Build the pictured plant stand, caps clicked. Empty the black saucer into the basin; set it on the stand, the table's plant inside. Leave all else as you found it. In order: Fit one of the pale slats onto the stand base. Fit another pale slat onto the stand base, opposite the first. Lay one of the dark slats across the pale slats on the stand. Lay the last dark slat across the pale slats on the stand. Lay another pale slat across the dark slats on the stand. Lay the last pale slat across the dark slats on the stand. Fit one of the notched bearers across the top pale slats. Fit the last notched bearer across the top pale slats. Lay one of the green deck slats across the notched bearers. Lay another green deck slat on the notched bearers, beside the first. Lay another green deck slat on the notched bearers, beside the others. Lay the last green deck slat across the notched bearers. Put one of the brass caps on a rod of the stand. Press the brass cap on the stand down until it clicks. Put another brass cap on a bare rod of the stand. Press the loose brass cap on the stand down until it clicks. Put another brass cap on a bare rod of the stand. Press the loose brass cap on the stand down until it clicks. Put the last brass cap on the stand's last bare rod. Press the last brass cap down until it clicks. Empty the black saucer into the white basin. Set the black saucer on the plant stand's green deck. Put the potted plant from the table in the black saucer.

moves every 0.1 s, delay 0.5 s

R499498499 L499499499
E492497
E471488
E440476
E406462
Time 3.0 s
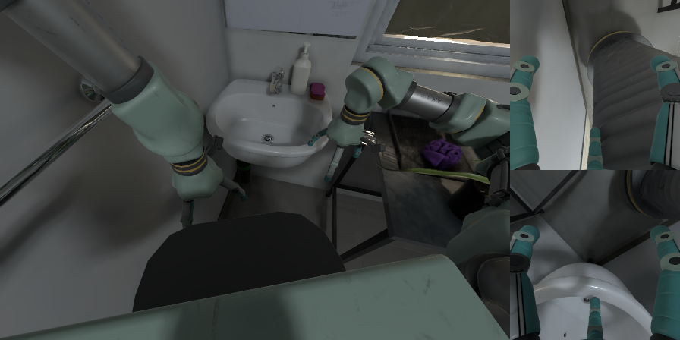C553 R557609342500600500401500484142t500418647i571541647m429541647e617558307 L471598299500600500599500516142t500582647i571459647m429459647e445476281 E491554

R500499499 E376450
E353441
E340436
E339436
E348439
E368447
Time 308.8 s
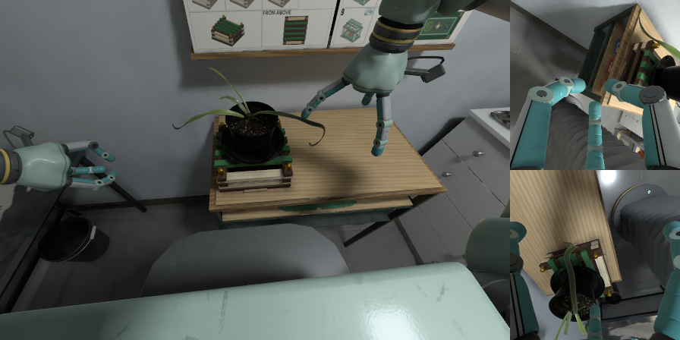C554 R552566329500600501433500426142t500407640i580546640m419547640e613524305 L406591316529578556531437571029t500523646i520489647m481489646e353550223 E494554

hold
hold
hold
R500498499
hold
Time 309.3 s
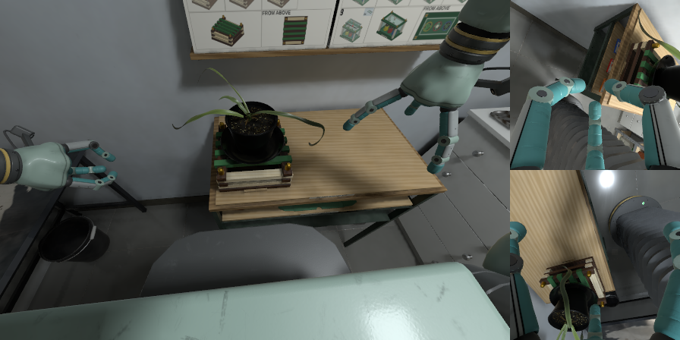C554 R571565320500600500433500426142t500407640i580546640m419547640e628527287 L406591317529578556531437571029t500523646i520489647m481489646e353550224 E494554

hold
hold
hold
hold
hold
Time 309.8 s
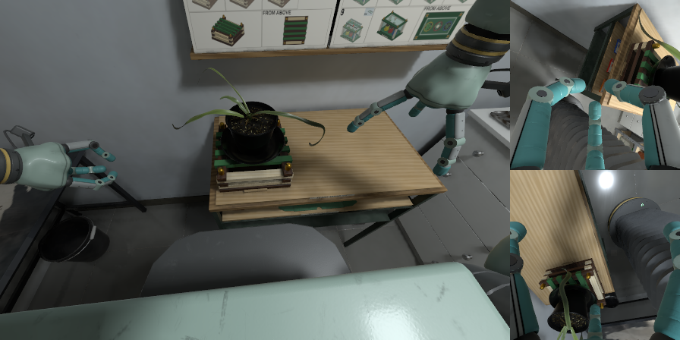C554 R572565319500600500433500426142t500407640i580546640m419547640e630528285 L406591317529578556531437571029t500523646i520489647m481489646e353549224 E494554

hold
hold
hold
hold
hold
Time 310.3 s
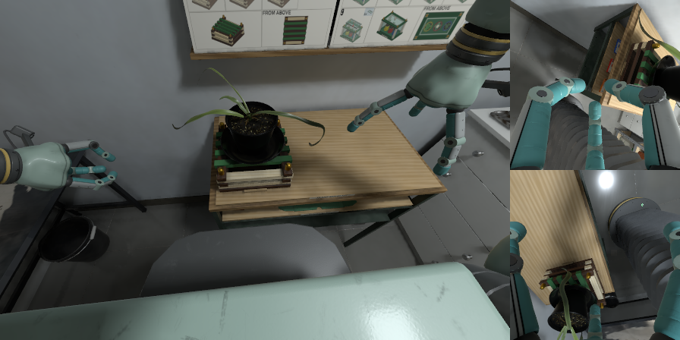C554 R572565319500600500433500426142t500407640i580546640m419547640e630528285 L406591317529578556531437571029t500523646i520489647m481489646e353550224 E494554

done
